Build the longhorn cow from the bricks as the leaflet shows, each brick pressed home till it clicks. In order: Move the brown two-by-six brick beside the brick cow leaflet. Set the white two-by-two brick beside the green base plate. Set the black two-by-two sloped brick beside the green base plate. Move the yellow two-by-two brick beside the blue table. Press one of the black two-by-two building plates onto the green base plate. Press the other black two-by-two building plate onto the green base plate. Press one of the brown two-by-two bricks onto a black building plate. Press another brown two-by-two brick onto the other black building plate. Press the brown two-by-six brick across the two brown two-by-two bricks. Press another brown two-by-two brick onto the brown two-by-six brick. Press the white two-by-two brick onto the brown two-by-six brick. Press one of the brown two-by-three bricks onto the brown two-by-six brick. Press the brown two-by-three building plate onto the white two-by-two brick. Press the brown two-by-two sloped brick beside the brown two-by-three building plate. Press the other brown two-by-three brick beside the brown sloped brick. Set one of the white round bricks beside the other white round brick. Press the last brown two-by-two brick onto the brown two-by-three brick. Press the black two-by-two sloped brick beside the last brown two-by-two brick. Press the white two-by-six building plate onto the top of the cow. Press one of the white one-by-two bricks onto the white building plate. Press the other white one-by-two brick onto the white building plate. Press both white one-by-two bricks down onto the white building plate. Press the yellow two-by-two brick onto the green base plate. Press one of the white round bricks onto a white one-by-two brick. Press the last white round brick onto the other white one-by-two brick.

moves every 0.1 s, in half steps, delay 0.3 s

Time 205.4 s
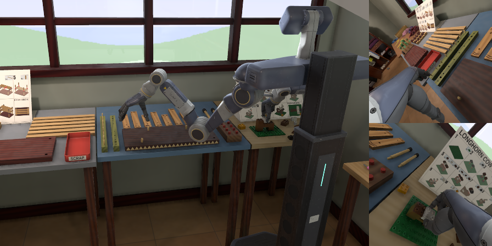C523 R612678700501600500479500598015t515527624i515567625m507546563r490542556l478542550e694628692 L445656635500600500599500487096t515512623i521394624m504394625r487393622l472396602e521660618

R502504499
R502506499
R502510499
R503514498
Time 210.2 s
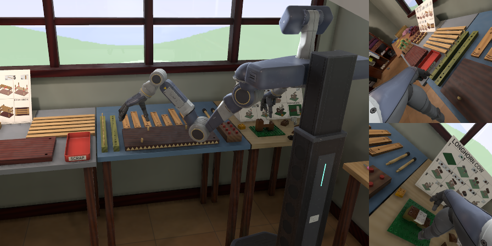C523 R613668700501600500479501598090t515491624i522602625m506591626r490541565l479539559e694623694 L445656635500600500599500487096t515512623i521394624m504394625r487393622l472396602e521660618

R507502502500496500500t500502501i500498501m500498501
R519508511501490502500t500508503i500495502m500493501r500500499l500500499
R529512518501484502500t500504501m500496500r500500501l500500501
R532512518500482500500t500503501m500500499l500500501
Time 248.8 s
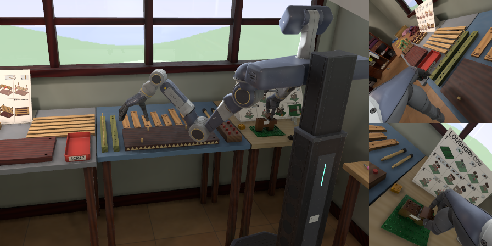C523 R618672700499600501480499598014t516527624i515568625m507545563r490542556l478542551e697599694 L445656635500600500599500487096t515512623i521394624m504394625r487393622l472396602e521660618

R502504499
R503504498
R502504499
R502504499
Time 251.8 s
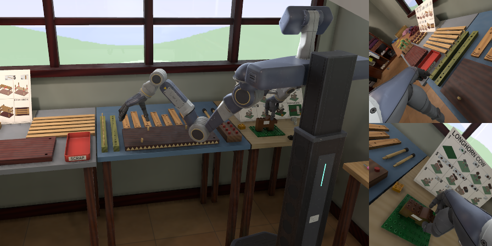C523 R618672700500600501479499598025t515519624i515574625m506543574r490541565l478539557e696599694 L445656635500600500599500487096t515512623i521394624m504394625r487393622l472396602e521661618

R502474499
R502486499
R502494499
hold
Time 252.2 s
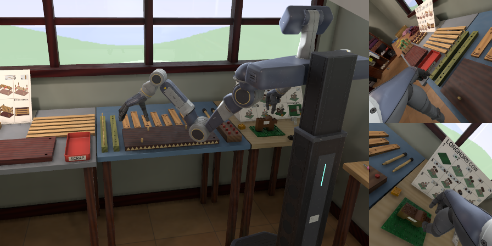C523 R618664700500600501479499598025t515519624i515574625m507543574r490540566l478539559e698593692 L445656635500600500599500487096t515512623i521394624m504394625r487393622l472396602e521661618

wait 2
Rt500497501i500505501m499500504
Rt500487502i503515502m499505522
Rt500477501i505523501m498527544
Rt500474498i506521499m499551544
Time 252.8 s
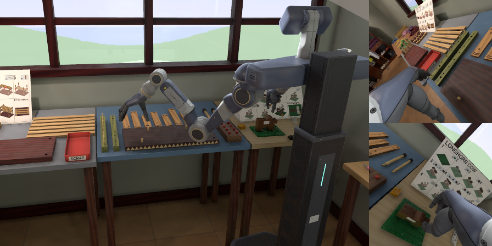C523 R618663700500600501479499598026t515518624i515576625m506543575r490540566l478539559e698593692 L445656635500600500599500487096t515512623i521394624m504394625r487393622l472396602e521660618

Rt500482497i506516497m500551526
Rm503537507
Rm502518500
hold
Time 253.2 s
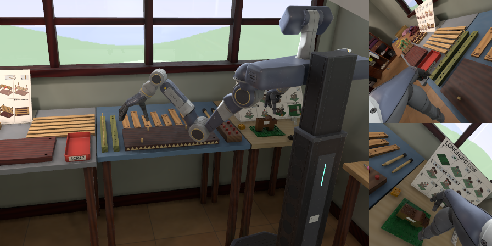C523 R618663700500600501479499598089t515491624i522602626m505588625r490540566l478539559e698593692 L445656635500600500599500487096t515512623i521394624m504394625r487393622l472396602e521660618

R504500499i500499500m501500500
R523506500500502497500t500505501i500497501m500496500
R543512499501504494500t500503501m500497500
R557514498499506493500t500507502i500494501m499495500l501500500
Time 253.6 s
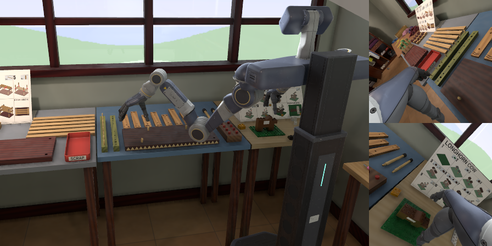C523 R618663700500600501479499598096t515488623i523605624m507606625r490540566l478539559e698593692 L445656635500600500599500487096t515512623i521394624m504394625r487393622l472396602e521660618

R563516499501506492500t500504500m500496500e540490471
R566518499501506492500t500508502i500498501e540488466
R567518501501508492500t500500499i500499499m500497500e538492465
R567518501500508490500t500503500i500498500m500497500e538494465
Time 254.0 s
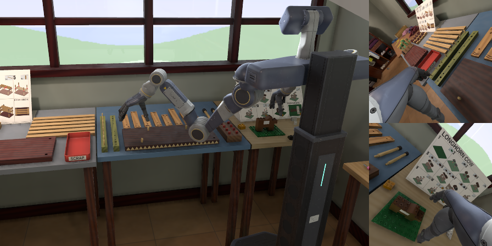C523 R629667700505600501483500598089t515495625i523599626m506600625r490541566l479540559e706592687 L445656635500600500599500487096t515512623i521394624m504394625r487393622l472396602e521661618

R564518500500506490500t500514501i500492501m500492500r500500498l500500498e535494464
R564518500501506492500t500502499i500497499m500496500r500500501l500499500e533492461
R566518499501506492500t500500499i500498499m500495500r500500501e533492458
R566518499501508492500t500497499i500500499l500500501e527496460
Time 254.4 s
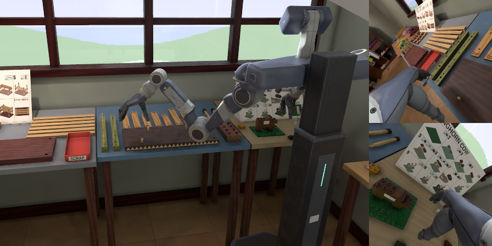C523 R644671701513599501488501599079t515501625i523596626m506595625r490541565l479540559e715591678 L445656635500600500599500487096t515512623i521394624m504394625r487393622l472396602e521660618

R566518499501508492500t500502500i500496500m500495500e523492461
R567518501500506490500t500504500i500495500
R567518501500506490500i500495500m500495500
R564520500501508492500t500503500i500495500
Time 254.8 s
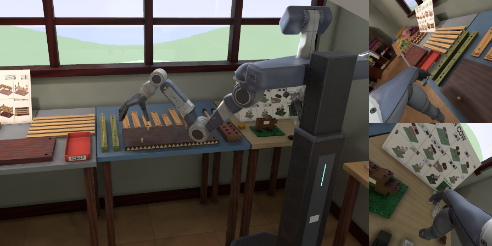C523 R659675701519598500494501600074t515502625i523592625m506590625r490540566l479539559e722589669 L445656635500600500599500487096t515512623i521394624m504394625r487393622l472396602e521660618

R564520500501508492500t500503500i500495500m500495500e518496465
R566518499501506492500t500503500i500495500m500496500e513494464
R566518499501506492500t500507500i500495500m500495500e512492467
R564518500501506492500t500503500i500495500m500496500
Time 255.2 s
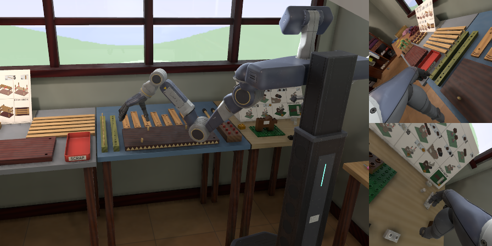C523 R674679701526597499499501600063t515506625i523585625m506584625r490540566l479539559e727588660 L445656635500600500599500487096t515512623i521394624m504394625r487393622l472396602e521660618

R561518500501506492500t500503500i500495500m500496500
R548514500499506493500t500504500
R533508500501504494500
R517504499t500504500
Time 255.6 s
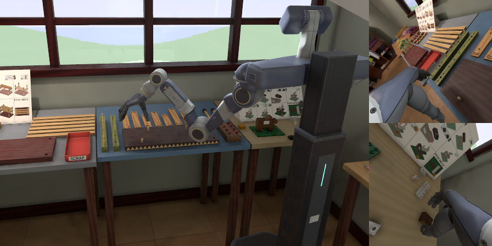C523 R688684702532595498503500600053t515511625i523579625m506579625r490540566l479539559e730587652 L445656635500600500599500487096t515512623i521394624m504394625r487393622l472396602e521660618

Rt500504500i500497500m500497500r500500499
Rt500501500i501500500m500499500r500499500
Rm500501500
hold
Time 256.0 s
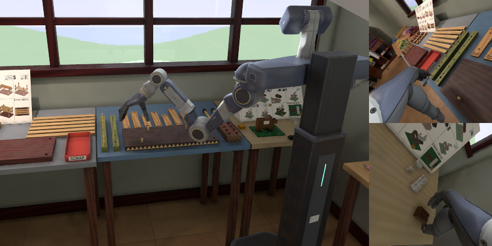C523 R693685702534594498505500600046t515516625i523577625m506577625r490540566l479539559e730587650 L445656635500600500599500487096t515512623i521394624m504394625r487393622l472396602e521660618

Rm500501500
Rr500501500
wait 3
R501512502
R500524503
R501526502
R502522499e499522511
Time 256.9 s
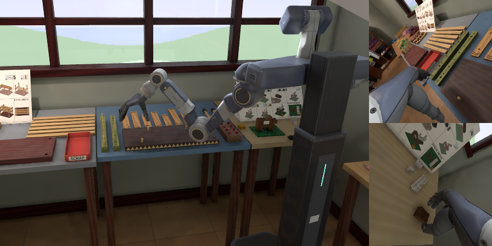C523 R693685702534594498505500600047t515516625i524577625m506578625r490540566l479539559e731588650 L445656635500600500599500487096t515512623i521394624m504394625r487393622l472396602e521660618

R500520497e499518511
R502518499
hold
hold
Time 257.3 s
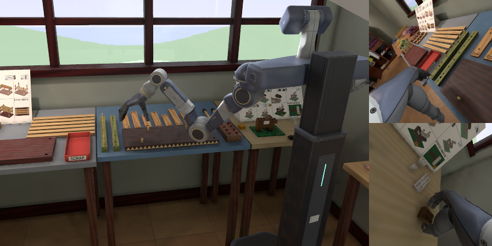C523 R693691702534594498505500600047t515516625i524577625m506578625r490540566l479539559e731594652 L445656635500600500599500487096t515512623i521394624m504394625r487393622l472396602e521660618

R500500497
Rt500509500i500491500m500492500
Rt500512500i500488500m500488500
Rt500512500i500488500m500488500
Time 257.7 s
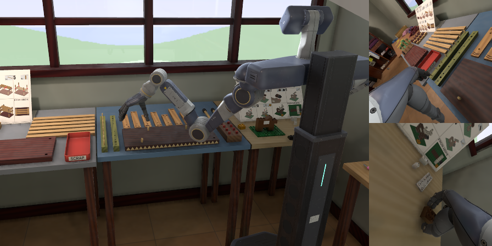C523 R693693703534594498505500600047t515516625i524577625m506578625r490540566l479539559e731595653 L445656635500600500599500487096t515512623i521394624m504394625r487393622l472396602e521660618

Rt500505498i499497499m500498499
Rt501515495i499494498m500495497r500500498l500500498
Rt502527490i498489496m499489495r500500497
Rt503528490i498486496m499487495l501500497
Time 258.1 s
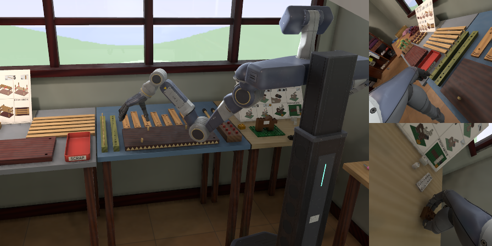C523 R693693703534594498505500600029t515524625i524568626m506568626r490540566l479539559e731595653 L445656635500600500599500487096t515512623i521394624m504394625r487393622l472396602e521660618

Rt502521494i499488497m499489496r500500497
Ri499488497m500489496r500500497l501501498
Rl500500498
Rr500500497l500500498
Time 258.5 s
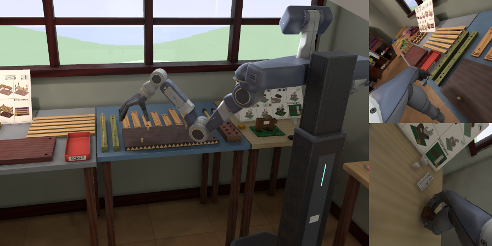C523 R693693702534594498505500600026t515527624i523568625m506568625r490540563l479539556e731595653 L445656635500600500599500487096t515512623i521394624m504394625r487393622l472396602e521660618

hold
Rr500500497l500501498
R499490498t503525492i498488497m499488496l500501498
R496474498i498487496r499501498l500501498
R483466498500498500500
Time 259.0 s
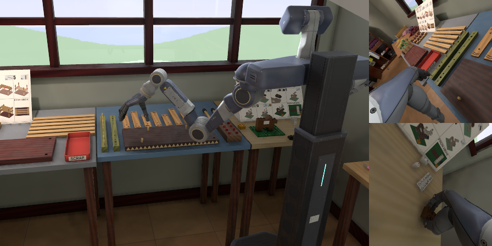C523 R693693702534594498505500600026t515527624i524568625m506568625r491540559l479540554e731595653 L445656635500600500599500487096t515512623i521394624m504394625r487393622l472396602e521660618

R463472499500496500500l500501499
R440476499500494500500r500501499e482502548
R419476498500492500500e472512568
R403472497501488502500e461518579
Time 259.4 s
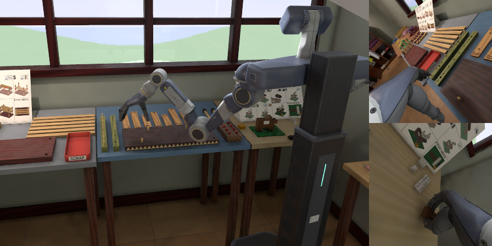C523 R690688702534594498504500600026t515527624i523568625m506568625r490541557l478541552e730592654 L445656635500600500599500487096t515512623i521394624m504394625r487393622l472396602e521660618

R397470495501488502500r500502499e451524587
R397470495500488500500e441526590
R398470497500488500500e429526587
R398468497501488502500t502525491e416520581
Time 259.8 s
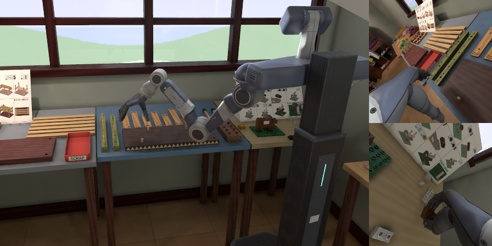C523 R671682702533594502497500600026t515527624i523568625m506568625r490542556l478542551e722595671 L445656635500600500599500487096t515512623i521394624m504394625r487393622l472396602e521660618

R397468495501488502500e412518575
R399470495500490500500e405514567
R405472496500490500500e408510555
R419478498501490502500e423508538
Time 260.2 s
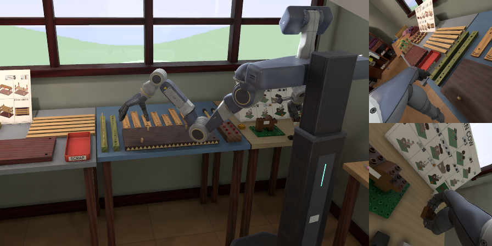C523 R648675702533594505488499599026t515527624i523568625m506568625r490543556l478542551e704600689 L445656635500600500599500487096t515512623i521394624m504394625r487393622l472396602e521660618

R439486497501492502500e440508524
R463496499e460508514
R486510498500498500500e483504508
R499514498e494506502
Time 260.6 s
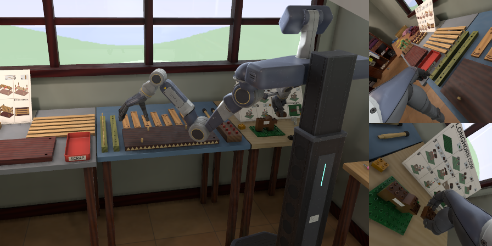C523 R628670702532594508480499598026t515527624i523568625m506568625r490543556l478542551e687602699 L445656635500600500599500487096t515512623i521394624m504394625r487393622l472396602e521661618

R502510499
R502506499
hold
hold
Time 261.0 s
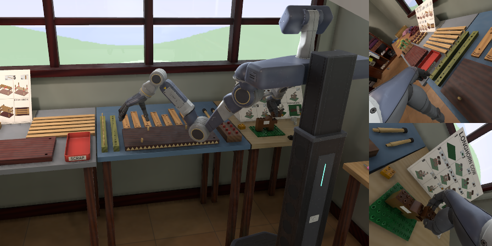C523 R624671701532594508479499598026t515527624i523568625m506568625r490543556l478542551e684603700 L445656635500600500599500487096t515512623i521394624m504394625r487393622l472396602e521660618

hold
R502500499
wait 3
R499502498502498499500
R499506498
R499506498
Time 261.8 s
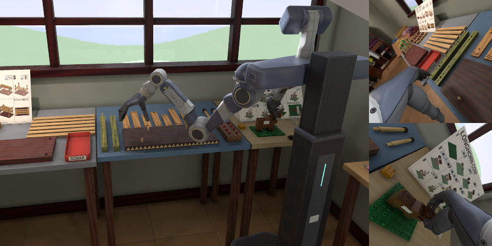C523 R624672702532594508479499598026t515527624i523568625m506568625r490543556l478542551e684604700 L445656635500600500599500487096t515512623i521394624m504394625r487393622l472396602e521660618

R500506497
R503506498
R502504499t501524492m500487495
R502504499
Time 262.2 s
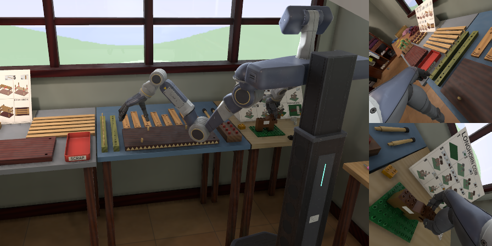C523 R624673702533594509478498598026t515527624i523568625m506568625r490543556l478542551e683604700 L445656635500600500599500487096t515512623i521394624m504394625r487393622l472396602e521660618

hold
R502506499
R502510499
R502514499t503526491i499486496
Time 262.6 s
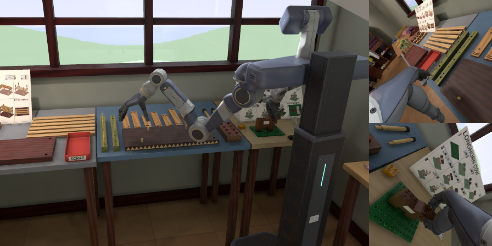C523 R624674702533594509478498598026t514527624i523568625m506568625r490543556l478542551e683605700 L445656635500600500599500487096t515512623i521394624m504394625r487393622l472396602e521660618

R502518499t504530489i499485495m500485494
Rt504534486i498483494m500483493
Rt505536485i498482494
R502512499m499483493
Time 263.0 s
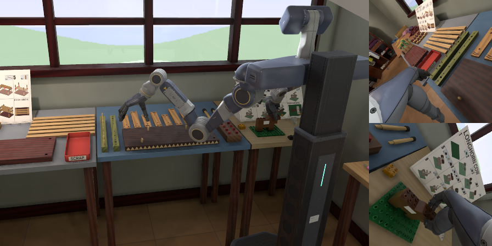C523 R624676702533594509478498598026t514527624i523567625m506568624r490543556l478542551e682606700 L445656635500600500599500487096t515512623i521394624m504394625r487393622l472396602e521660618

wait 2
R503506498
R503500498t504527490i499487496m500487495
R502500499t501510498i500495499m500495499
Rt499499500i500501500m500501500
Rt499498500i500502500m500502500
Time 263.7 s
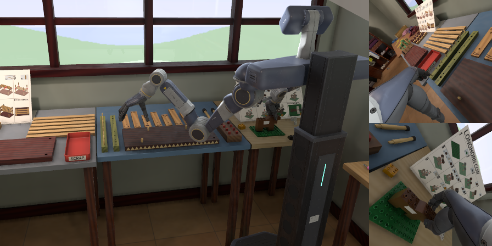C523 R624676702533594509478498598025t514527624i523567625m506568624r490543556l478542551e682606700 L445656635500600500599500487096t515512623i521394624m504394625r487393622l472396602e521660618

Rt500497500i500503500m500503500
Rt500497500i500504500m500504500
Rt501494500i500506500m500505500r500498504l501498502
Rt501496500i500503500m500503500r500499503l501498506
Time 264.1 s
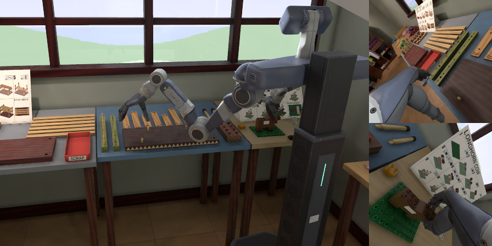C523 R624676702533594509478498598030t513524624i524569625m506570625r490543556l478542551e682606700 L445656635500600500599500487096t515512623i521394624m504394625r487393622l472396602e521660618

Rr500498507l500499504
Rr500499504l500499503
R502496499r500500504l500500502
R502482499r500500502
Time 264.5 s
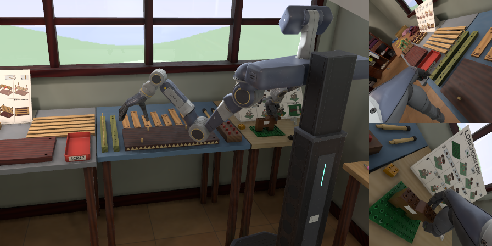C523 R624676702533594509478498598040t514519624i524575625m506574625r490542559l479540555e682606700 L445656635500600500599500487096t515512623i521394624m504394625r487393622l472396602e521660618

R502468499r500500502l500500502e504476499
R502458499r500500502
R503454498r500500502l500500502
R503460498r500499501
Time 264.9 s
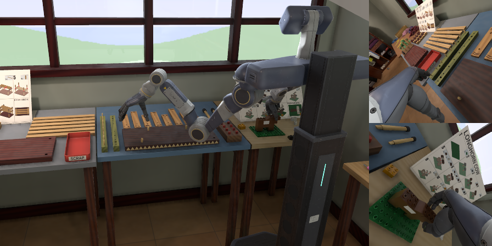C523 R624673702533594509478498598040t514519624i524574625m506574625r490541564l478540557e683604700 L445656635500600500599500487096t515512623i521394624m504394625r487393622l472396602e521660618

R502472499
R502486499l501500500
hold
hold
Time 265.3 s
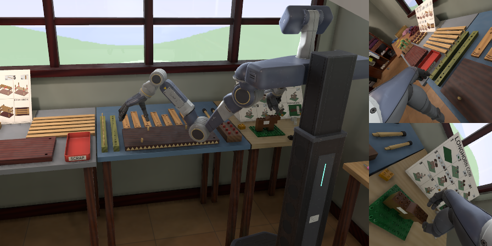C523 R624664701533594509478498598040t514519624i524574625m506574625r490540566l478539559e684600699 L445656635500600500599500487096t515512623i521394624m504394625r487393622l472396602e521660618

hold
Rt501499501i500502501
Rt500493501i498510502m500491496
Rt500482502i495520502m499476480
Rt500474499i495525499m500471460
Rt501477497i494520496m501480460
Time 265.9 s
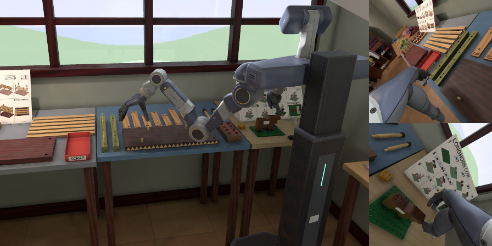C523 R624663701533594509478498598043t515517625i523578626m506572624r490540566l479539559e685599699 L445656635500600500599500487096t515512623i521394624m504394625r487393622l472396602e521660618

Rm501494476
Rm500498491
Rm500500495
Rm500500496
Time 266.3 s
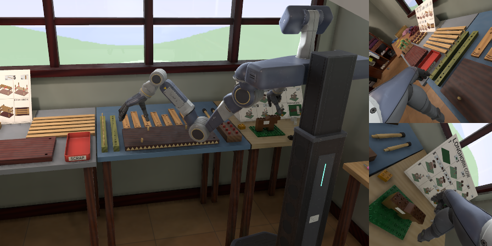C523 R624663701533594509478498598067t515490623i516602625m506543580r490540566l479539559e684599699 L445656635500600500599500487096t515512623i521394624m504394625r487393622l472396602e521660618

Rm500501497
hold
hold
hold
hold
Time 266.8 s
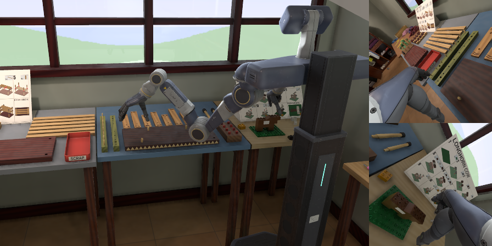C523 R624663701533594509478498598069t515488623i516601625m506544574r490540566l479539559e684599699 L445656635500600500599500487096t515512623i521394624m504394625r487393622l472396602e521660618

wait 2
R504482502501502504500t499502501i499502499
R511468507502506509500t499504501i499499500
R524472514501510512500t500504501e545484480
R536484523501510514500t500506501i500499500
R546496532501510514500t500509502i500496501m500500499
R554506539503510513500t500504500i500503499m501500500
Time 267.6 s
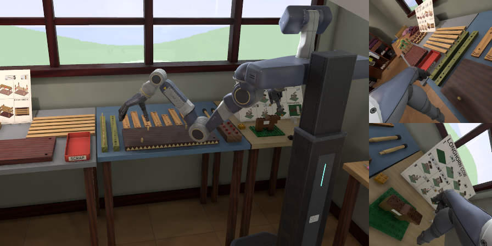C523 R626659703528596508482496598064t515492624i515597626m506544574r490540566l479539559e690597697 L445656635500600500599500487096t515512623i521394624m504394625r487393622l472396602e521661618

R559510542503510513500t500503500i500503499e579510445
R558510541504510515500t500502499e575510440
R556510542502510516500t500503500e566516438
R556510542502510516500t500504500i500500498m499500500e557518437
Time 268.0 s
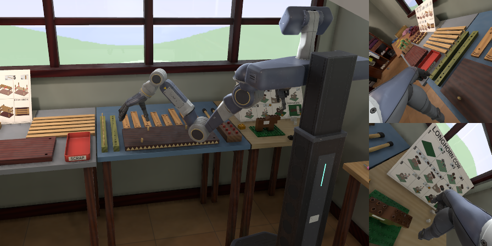C523 R637659712518598508490494599056t515498625i515594627m507544574r490540566l479539559e708599686 L445656635500600500599500487096t515512623i521394624m504394625r487393622l472396602e521660618

R556508542503512513500t500504500i500497498
R555508541503512513500t500504500i500502499
R555508541504510515500t501519499i501489501m500500498r500500498l500500498
R557510539504510515500t500504500i500497500m501500500r500500501l500499500e530518448
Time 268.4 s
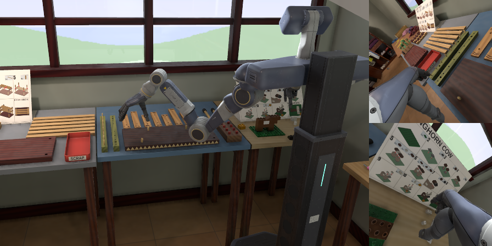C523 R649662722508599508500492600050t515502625i515592626m506544574r490540566l479539559e722602672 L445656635500600500599500487096t515512623i521394624m504394625r487393622l472396602e521661618

R558510541504510515500t500502500i500493499r500500501l500500501e525512455
R556510542502510516500t500504500i500501500m500500501r500500501l500500501
R555510541501512514500t501520497i501487499m500500498r500501498l500501498
R555508541503512513500t500503500i500496500m499500500r499500500l501500500
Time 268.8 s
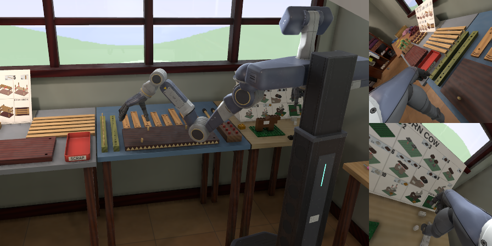C523 R661664731497599511509490599039t515511625i515586626m507544574r490540566l479539559e729606660 L445656635500600500599500487096t515512623i521394624m504394625r487393622l472396602e521661618

R555508541504510515500t499499500r500500501l500500501e509514475
R558508541504510515500t500502500i500497499m500500499r500500499l500499500e505512481
R557508539503510513500t500499500i500496499m500500501r500500501l500500501e505516483
R555510541503510513500t500502500i499495499e503514490
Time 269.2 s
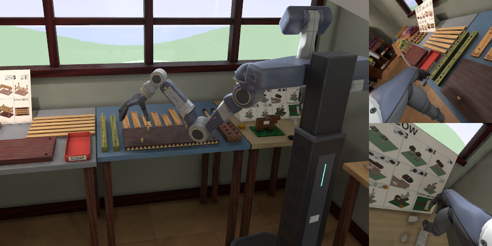C523 R673666741487598512518490598028t515519624i516580626m506543574r490540566l479539559e732610653 L445656635500600500599500487096t515512623i521394624m504394625r487393622l472396602e521661619

R555510541504512515500i499496500r500500501e501514494
R555510541504512515500t500505500i500495500m500500499r500500499l500500499
R552514543504510515500t501518496i502484497m500500497r500500497l500500497
R547518550503510513500t500503500i500496500m500501500r499500500l501500500
